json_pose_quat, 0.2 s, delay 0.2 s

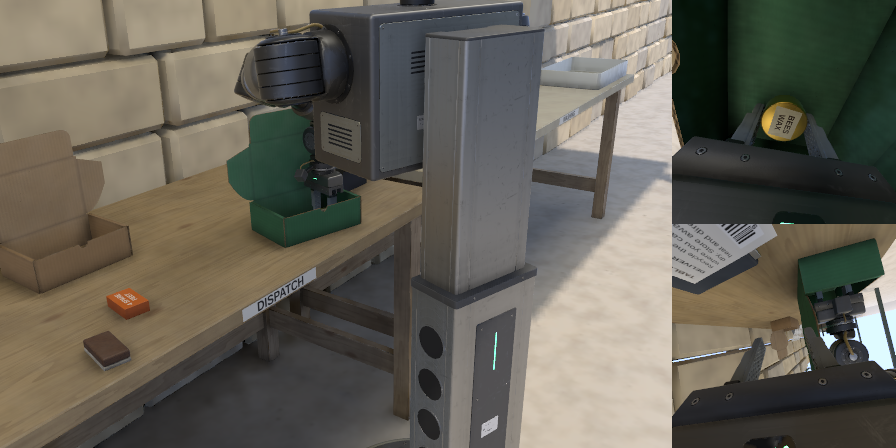R 621 -232 169, -3 87 -50, -100 -3 0, 56. L 486 -82 18, 0 0 -100, 100 3 0, 55. Base. Camera -861 831 645, 76 -53 -37, -58 -81 -3
{"right": {"position": [0.621, -0.232, 0.169], "rotation": [0.348, -0.622, 0.602, 0.360], "gripper": 0.056}, "left": {"position": [0.486, -0.082, 0.018], "rotation": [0.001, 0.697, 0.717, -0.001], "gripper": 0.055}, "base": [0.000, 0.000, 0.000]}

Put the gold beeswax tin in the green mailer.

{"left": {"gripper": 0.068}}
